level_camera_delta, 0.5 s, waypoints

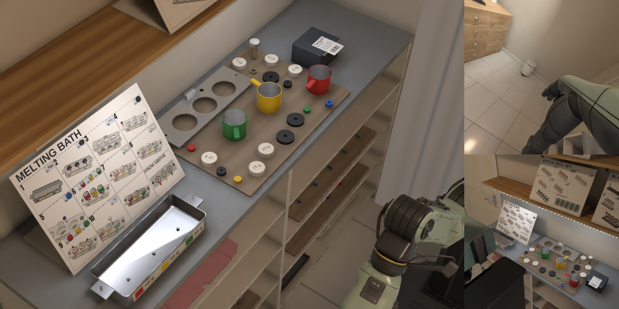R 252 1172 631, 0 100 0, -59 0 -81, 115, tips 19 -13 148, 27 125 149, 5 126 150, -16 126 145. Base. Camera 1422, 0 72 69, 100 0 0

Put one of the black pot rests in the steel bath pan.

R500500499500500500500 B507500485
